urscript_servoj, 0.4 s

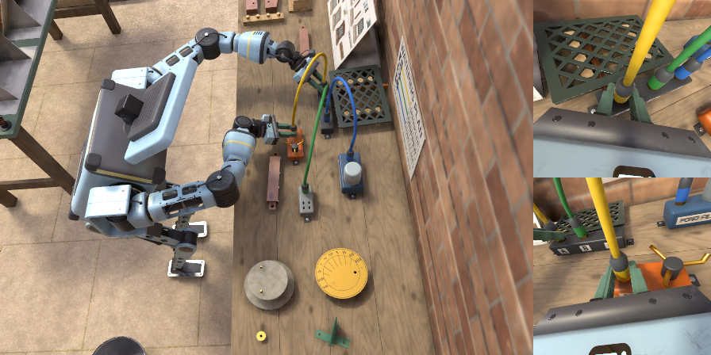R joints 125 -6 -106 82 -155 73 100, 642 136 52, 90 14 -41, 15 -99 0, 25. L joints 124 47 -97 63 -62 35 -30, 775 333 62, 68 -43 -60, -53 -85 1, 26. Torso joints 305. Base. Camera 692 -887 1529, -9 49 -87, 99 -2 -11
servoj([2.1825, -0.1096, -1.8476, 1.4228, -2.7041, 1.2801, 1.7426]) # right
rq_move(197) # right
servoj([2.1611, 0.8187, -1.6878, 1.0909, -1.0877, 0.6023, -0.5300]) # left
rq_move(195) # left
set_torso([0.305])
set_base([0.000, 0.000, 0.0000])

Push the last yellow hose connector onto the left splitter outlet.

servoj([2.1768, -0.1117, -1.8481, 1.4158, -2.7083, 1.2735, 1.7400]) # right
rq_move(255) # right
servoj([2.1541, 0.8144, -1.6834, 1.0823, -1.0840, 0.6025, -0.5379]) # left
rq_move(255) # left
set_base([0.000, 0.000, 0.0005])
